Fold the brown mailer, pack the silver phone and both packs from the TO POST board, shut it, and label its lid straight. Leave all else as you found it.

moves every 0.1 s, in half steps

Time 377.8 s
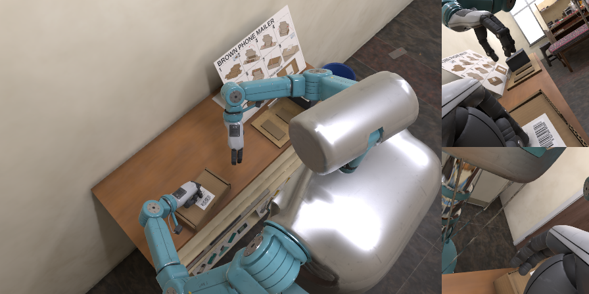C561 R495765391500600500496500400060t515509624i521584625m504585625e562722429 L460785358534592518448534422000t521456580i517452625m507457574e459734271

L507486476
L511494465
L512502463
L510512471
L505518487
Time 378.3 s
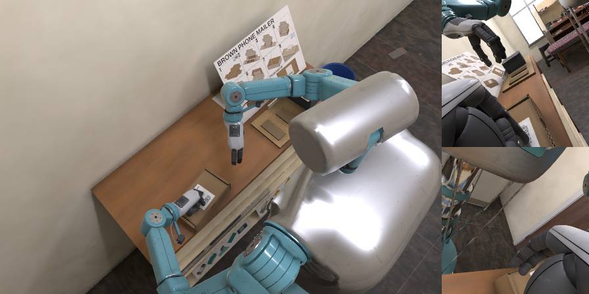C561 R495765391499600500496500400060t515509624i521584625m504585625e562722429 L462785350534592518448534422000t521456580i517452625m507457574e460733263

L501518498
L500510500
L498504499i500499500
L498494499
L505488507
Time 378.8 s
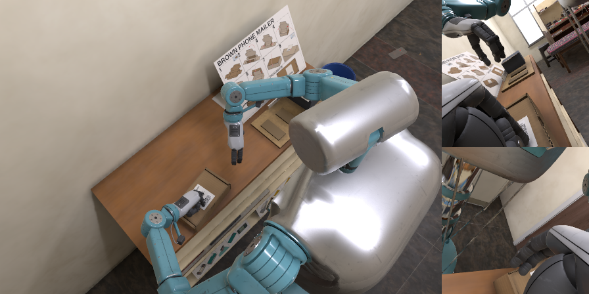C561 R495765391500600500496500400060t515509624i521584625m504585625e562722429 L462785350534592518448534422000t521456580i517452624m507457574e461733263

L516484521i500501500e493496508
L525492533i500500501
L527502537
L521512528
L511518513
